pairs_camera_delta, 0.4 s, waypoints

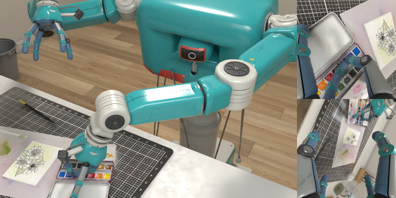R -277 -128 961, 5 100 -8, -68 -3 -73, 124, tips 0 -69 124, 68 0 123, 0 68 123, -68 0 123. L -179 180 841, -48 72 50, -87 -35 -34, 0, tips 0 8 122, 86 0 116, 0 -3 121, -87 0 116. Camera 662, -1 -81 -59

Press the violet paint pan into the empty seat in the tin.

R: position x=+0 y=+0 z=+0 grip=+1 index index_x=+0 index_y=+0 index_z=+0 middle middle_x=+0 middle_y=+0 middle_z=+0 ring ring_x=+0 ring_y=+0 ring_z=+0 | L: position x=+2 y=+0 z=+1 rotation rx=+0.1 ry=-0.1 rz=+0.2 thumb thumb_x=+0 thumb_y=-2 thumb_z=+0 index index_x=+0 index_y=+0 index_z=+0 middle middle_x=+0 middle_y=+1 middle_z=+0 ring ring_x=+0 ring_y=+0 ring_z=+0
